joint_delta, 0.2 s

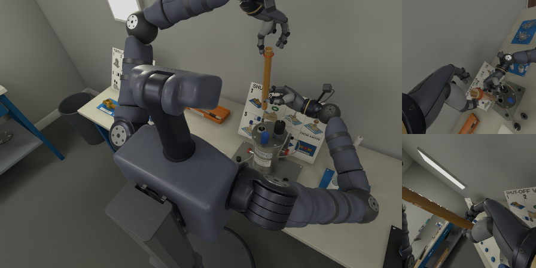R joints 45 42 -40 98 135 -52 22, 492 -55 436, -55 84 1, 84 55 0, 18, tips 15 27 124, 25 60 126, 7 61 125, -10 42 56, -22 42 51. L joints 135 15 -91 80 110 -77 37, 488 -54 641, 0 0 -100, -84 55 0, 50, tips 15 -14 124, 23 -80 126, 6 -79 125, -10 -40 64, -22 -39 59. Torso joints 766. Base. Camera -184 -274 1034, 51 43 -75, 53 -84 -12

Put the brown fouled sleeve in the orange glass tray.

R500500500501500500500485t505529490i496483493m498488494r500500500l500500500 L503495505485503491493501t500500500i500500500m500500500r500500501l500500500 B500500500
